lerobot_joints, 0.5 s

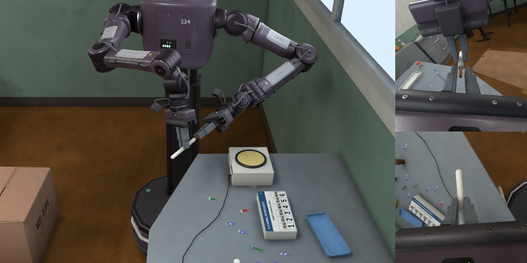R joints 81 4 -74 70 -84 -25 16, 576 75 216, 30 16 -94, -67 -66 -33, 10. L joints 19 69 -51 122 3 -8 -156, 526 121 225, 74 -63 -24, -64 -54 -55, 14. Torso joints 754. Base. Camera 1860 205 1056, -85 -6 -52, -8 100 2
{"right_j1.pos": 81.2, "right_j2.pos": 4.2, "right_j3.pos": -74.0, "right_j4.pos": 69.5, "right_j5.pos": -83.8, "right_j6.pos": -25.3, "right_j7.pos": 15.9, "right_grip.pos": 10, "left_j1.pos": 19.5, "left_j2.pos": 69.0, "left_j3.pos": -50.8, "left_j4.pos": 122.3, "left_j5.pos": 3.4, "left_j6.pos": -7.8, "left_j7.pos": -156.3, "left_grip.pos": 12, "t1.pos": 754.2, "forward.pos": 0.0, "left.pos": 0.0, "turn_left.pos": 0.0}

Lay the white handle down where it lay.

{"right_j1.pos": 81.2, "right_j2.pos": 4.2, "right_j3.pos": -74.0, "right_j4.pos": 69.5, "right_j5.pos": -83.8, "right_j6.pos": -25.3, "right_j7.pos": 16.0, "right_grip.pos": 0, "left_j1.pos": 19.9, "left_j2.pos": 69.3, "left_j3.pos": -51.3, "left_j4.pos": 122.3, "left_j5.pos": 3.5, "left_j6.pos": -7.6, "left_j7.pos": -161.2, "left_grip.pos": 0, "t1.pos": 754.2, "forward.pos": 0.0, "left.pos": 0.0, "turn_left.pos": 0.0}
